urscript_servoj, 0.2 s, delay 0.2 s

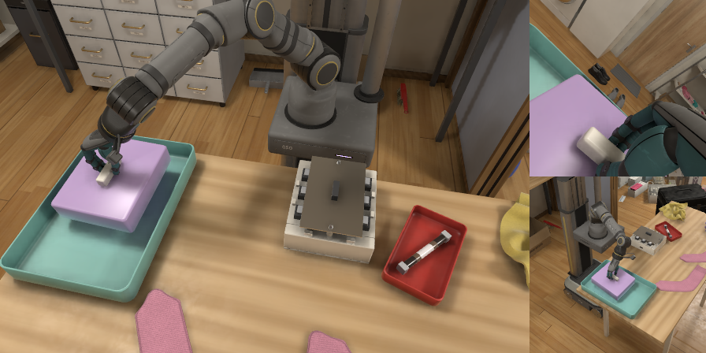R joints 48 40 28 64 -55 71 81, 489 -366 99, 0 0 -100, -7 -100 0, 16, tips 12 24 105, 18 53 105, 5 52 106. Torso joints 407. Base. Camera 941 77 689, -64 -16 -75, -23 97 -1
servoj([0.8364, 0.7028, 0.4939, 1.1103, -0.9606, 1.2451, 1.4179])
rq_move(204)
set_thumb([0.012, 0.024, 0.105])
set_index([0.018, 0.053, 0.105])
set_middle([0.005, 0.052, 0.106])
set_torso([0.407])
set_base([0.000, 0.000, 0.0000])

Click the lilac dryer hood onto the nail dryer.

servoj([0.8065, 0.5297, 0.5583, 1.1486, -0.8949, 1.3994, 1.4027])
rq_move(251)
set_thumb([0.012, 0.033, 0.103])
set_index([0.018, 0.051, 0.106])
set_middle([0.005, 0.046, 0.104])
